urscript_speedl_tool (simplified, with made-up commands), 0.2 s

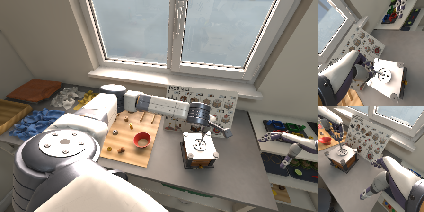R 469 530 278, -43 90 -8, -17 0 99, 96, tips 15 -12 123, 21 106 124, 4 106 125, -13 107 122, -28 104 102. L 214 533 376, 0 100 0, -68 0 -73, 0, tips 16 -38 124, 16 -56 125, 7 -45 63, -10 -43 56, -22 -42 51. Base. Camera 753, 0 69 72, 100 0 0

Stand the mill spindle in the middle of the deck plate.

right: speedl(in_tool([0.000, 0.000, 0.000, 0.00, 0.00, 0.00]), a=5)
right: rq_move(0)
right: set_thumb([0.000, 0.000, 0.000])
right: set_index([0.000, 0.000, 0.000])
right: set_middle([0.000, 0.000, 0.000])
right: set_ring([0.000, 0.000, 0.000])
right: set_little([0.000, 0.000, 0.000])
left: speedl(in_tool([0.001, 0.000, 0.018, 0.00, 0.00, 0.00]), a=5)
left: rq_move(255)
left: set_thumb([0.000, 0.000, 0.000])
left: set_index([0.000, 0.000, 0.000])
left: set_middle([0.000, 0.000, 0.000])
left: set_ring([0.000, 0.000, 0.000])
left: set_little([0.000, 0.000, 0.000])
set_base([0.000, 0.000, 0.00])
